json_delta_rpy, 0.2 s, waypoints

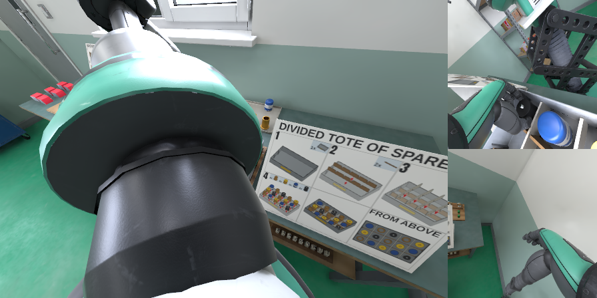R 418 -310 527, 0 0 -100, 100 0 0, 96, tips 15 -12 123, 21 106 124, 4 106 125, -13 107 122, -28 104 102. L 174 336 56, 2 -17 -99, -12 98 -17, 23, tips 15 -21 124, 15 -71 125, 7 -46 62, -11 -43 56, -22 -42 51. Base. Head 71 48. Camera 62 74 532, 15 63 -76, 94 -33 -8

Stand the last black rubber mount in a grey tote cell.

{"right": {"position": {"x": 0.0, "y": 0.1, "z": 0.0}, "thumb": {"thumb_x": -0.1, "thumb_y": 0.0, "thumb_z": 0.0}}, "left": {"position": {"x": 0.0, "y": 0.2, "z": -0.1}, "rotation": {"roll": 0.1, "pitch": 0.0, "yaw": 0.0}, "grip": 0.08, "thumb": {"thumb_x": 1.0, "thumb_y": -6.0, "thumb_z": -1.0}, "index": {"index_x": 1.0, "index_y": 6.0, "index_z": -1.0}, "middle": {"middle_x": 0.0, "middle_y": -0.1, "middle_z": 0.0}, "ring": {"ring_x": -0.2, "ring_y": -0.3, "ring_z": -0.3}, "little": {"little_x": 0.4, "little_y": 0.0, "little_z": 0.0}}}
